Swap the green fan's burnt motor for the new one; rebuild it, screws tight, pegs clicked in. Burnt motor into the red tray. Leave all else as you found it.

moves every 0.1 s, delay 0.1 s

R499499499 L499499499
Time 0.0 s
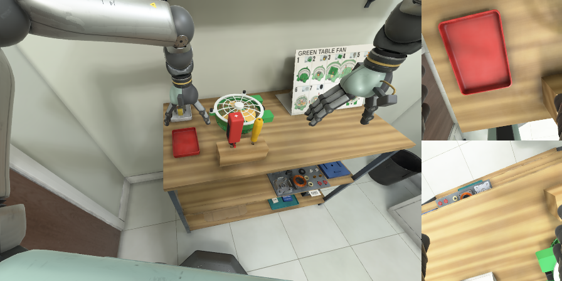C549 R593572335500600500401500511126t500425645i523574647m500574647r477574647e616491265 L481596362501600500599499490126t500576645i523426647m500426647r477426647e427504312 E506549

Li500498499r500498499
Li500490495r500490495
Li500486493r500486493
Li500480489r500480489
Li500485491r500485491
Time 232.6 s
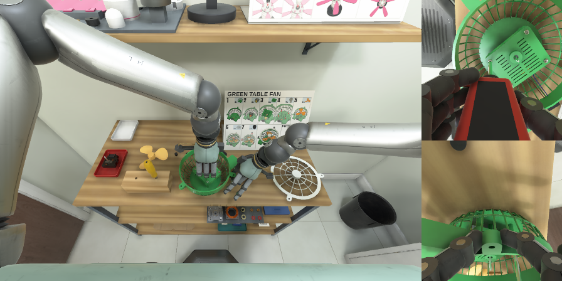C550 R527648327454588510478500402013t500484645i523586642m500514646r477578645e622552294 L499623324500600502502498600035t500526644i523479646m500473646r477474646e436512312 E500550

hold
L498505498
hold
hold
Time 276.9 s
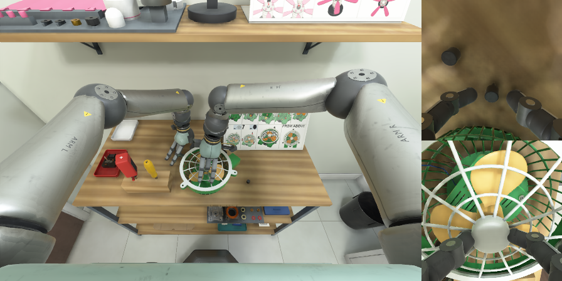C550 R498639337485599496500496400032t500474644i523578645m500523646r477578645e575544318 L473662367501599485575509565030t500525645i523399631m500477647r477399631e441554318 E500550

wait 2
Lt500496500i500498498m500503500
Lt500494500m500505500
Lm500505500
Lt500494500m500505500
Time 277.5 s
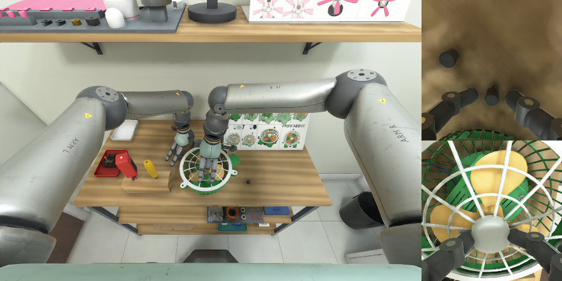C550 R498639337485599496500496400032t500474644i523578645m500523646r477578645e575544318 L473663367501599485575509565025t500522645i523400631m500480647r477399631e441554319 E500550

Lt500494500m500505500
Lt500494500m500505500
Lt500494500m500505500
Lt500499500m500501500
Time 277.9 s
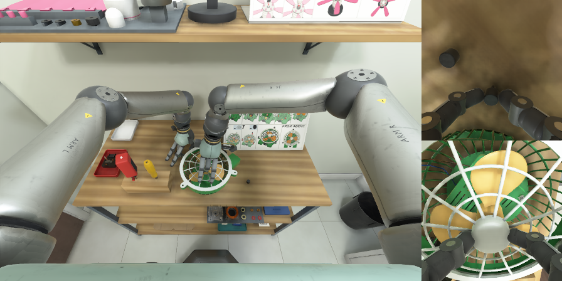C550 R498639337485599496500496400032t500474644i523578645m500523646r477578645e575544318 L473663367501599485575509565013t500516645i523400631m500485647r477399631e441554319 E500550

Lt500494497i500499499m500510496r500500499
Lt500489494i500502502m500519491r500503502
Lt500484493i500505504m500524488r500506505
Lt500485493i500507505r500506504
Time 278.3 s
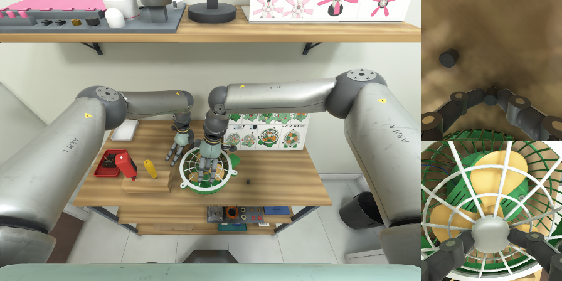C550 R498639337485599496500496400032t500474644i523578645m500523646r477578645e575544318 L473663367501599485575509565009t500514645i523401633m500487646r477403634e441554319 E500550

Li500507505m500523489r500504503
Li500507505r500503502
Li500507504
Li500506504
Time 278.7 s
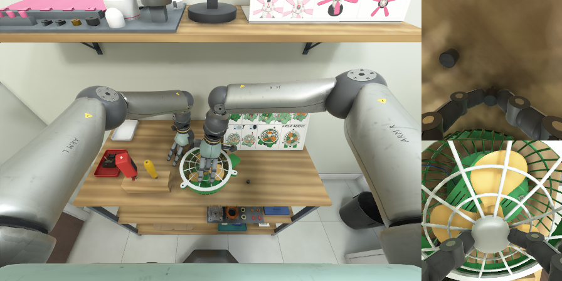C550 R498639337485599496500496400032t500474644i523578645m500523646r477578645e575544318 L473663367501599485575509565009t500513644i523409638m500487646r477411640e441554319 E500550

Li500505503r500499499
R500500499 L500492499i500505503
L500481498i500503501
R499500498500501500500 L500467496500498500500
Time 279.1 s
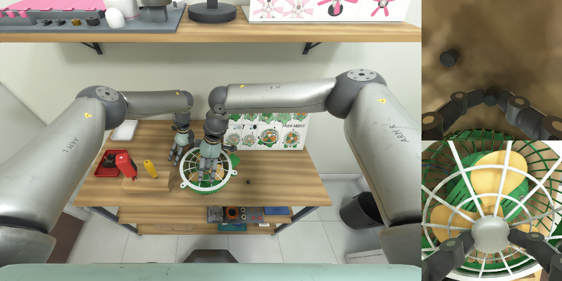C550 R498639337485599496500496400032t500474644i523578645m500523646r477578645e575544318 L473662367501599485575509565009t500513644i523416643m500487646r477415642e440553319 E500550

L500457492500495500500i500502501
L500452488500493500500i500504502
R500500499 L500450485500491500500
L502458477499485500500
